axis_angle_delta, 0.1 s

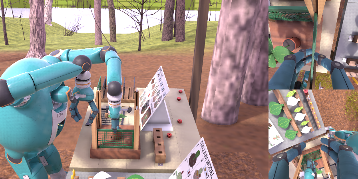R 376 -304 345, 0 0 -100, -99 17 0, 40, tips 0 -29 145, 12 28 146, -12 28 147. L 445 -65 161, -2 10 -100, 19 -98 -10, 0, tips 0 8 145, 12 -8 146, -12 -9 146. Base. Camera 772 -1373 974, -16 90 -40, 98 19 2

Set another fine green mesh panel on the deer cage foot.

right position: 0.0 0.0 0.0; gripper: 3.9; thumb: 0.0 0.0 0.0; index: 0.0 -0.1 0.0; middle: 0.0 0.0 0.0
left position: 0.0 0.0 0.0; rotation: 0.39 0.92 0.10 0.1; thumb: 0.0 -0.3 -0.1; index: 0.0 0.2 -0.1; middle: 0.0 0.2 -0.1
base: 0.0 0.0 0.0
